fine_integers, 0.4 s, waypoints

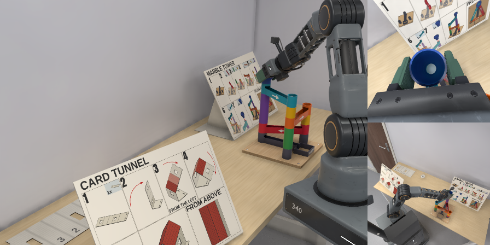R -141 -546 279, -1 -78 -63, -100 1 0, 55. Base. Camera 1011 681 765, -50 -78 -38, -84 54 0
-14129,-54555,27868,16741,-16987,8008,5457,0,0,0

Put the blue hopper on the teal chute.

-14151,-54536,27867,16735,-16995,8007,7057,0,-2,0
